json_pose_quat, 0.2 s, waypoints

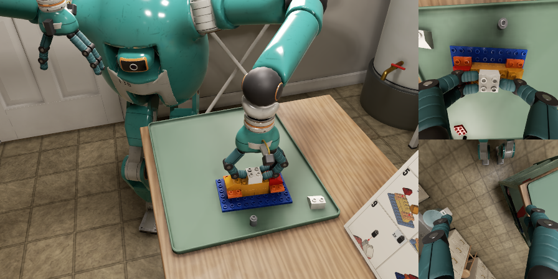R 363 -80 209, 0 0 -100, 0 100 0, 126, tips 0 -75 146, 12 74 147, -12 74 147. L 546 395 57, 0 -2 -100, 29 -96 2, 30, tips 0 25 128, 12 -22 130, -12 -22 129. Base. Camera 1135 403 658, -75 -14 -64, -15 99 -3
{"right": {"position": [0.363, -0.080, 0.209], "rotation": [0.000, 0.000, -1.000, 0.000], "gripper": 0.126, "thumb": [0.000, -0.075, 0.146], "index": [0.012, 0.074, 0.147], "middle": [-0.012, 0.074, 0.147]}, "left": {"position": [0.546, 0.395, 0.057], "rotation": [0.009, 0.990, 0.144, -0.002], "gripper": 0.030, "thumb": [0.000, 0.025, 0.128], "index": [0.012, -0.022, 0.130], "middle": [-0.012, -0.022, 0.129]}, "base": [0.000, 0.000, 0.000]}

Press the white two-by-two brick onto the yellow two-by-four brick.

{"right": {"position": [0.363, -0.080, 0.210]}, "left": {"position": [0.545, 0.395, 0.059], "gripper": 0.039, "thumb": [0.000, 0.030, 0.129], "index": [0.012, -0.028, 0.131], "middle": [-0.012, -0.028, 0.130]}}
